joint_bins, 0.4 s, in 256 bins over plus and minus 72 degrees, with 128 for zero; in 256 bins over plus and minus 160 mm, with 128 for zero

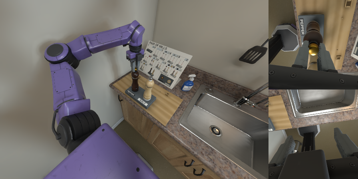R joints 142 0 18 26 59 -160 79, 553 -199 487, 0 0 -100, 0 -100 0, 94. L joints 143 64 50 97 71 119 62, 484 370 253, 1 0 -100, 97 -25 1, 23. Torso joints 804. Base. Head 41 49. Camera 109 52 603, 50 43 -75, 66 -75 0

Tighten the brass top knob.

128 128 128 128 128 128 128 255 132 127 123 128 132 124 43 0 128 128 128 128 128 128
